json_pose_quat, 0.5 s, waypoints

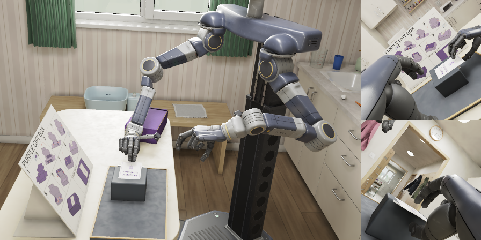R 594 69 931, 44 75 -50, 26 42 87, 34, tips 14 22 124, 24 71 125, 6 72 125, -10 40 66, -22 39 60. L 474 272 1050, 35 -24 -91, -74 52 -42, 78, tips 15 0 124, 24 -93 125, 6 -93 125, -10 -40 66, -21 -39 59. Base. Camera 1193 1273 1747, -50 -75 -43, -85 52 7
{"right": {"position": [0.594, 0.069, 0.931], "rotation": [0.129, 0.230, 0.834, 0.485], "gripper": 0.034, "thumb": [0.014, 0.022, 0.124], "index": [0.024, 0.071, 0.125], "middle": [0.006, 0.072, 0.125], "ring": [-0.010, 0.040, 0.066], "little": [-0.022, 0.039, 0.060]}, "left": {"position": [0.474, 0.272, 1.050], "rotation": [0.100, -0.451, 0.866, -0.192], "gripper": 0.078, "thumb": [0.015, 0.000, 0.124], "index": [0.024, -0.093, 0.125], "middle": [0.006, -0.093, 0.125], "ring": [-0.010, -0.040, 0.066], "little": [-0.021, -0.039, 0.059]}, "base": [0.000, 0.000, 0.000]}

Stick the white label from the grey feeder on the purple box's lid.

{"right": {"position": [0.597, 0.074, 0.930], "rotation": [0.130, 0.231, 0.834, 0.484], "gripper": 0.025, "thumb": [0.015, 0.027, 0.124], "index": [0.024, 0.067, 0.125], "middle": [0.006, 0.067, 0.125], "ring": [-0.010, 0.041, 0.066], "little": [-0.021, 0.039, 0.060]}, "left": {"index": [0.025, -0.092, 0.125], "little": [-0.022, -0.040, 0.059]}}
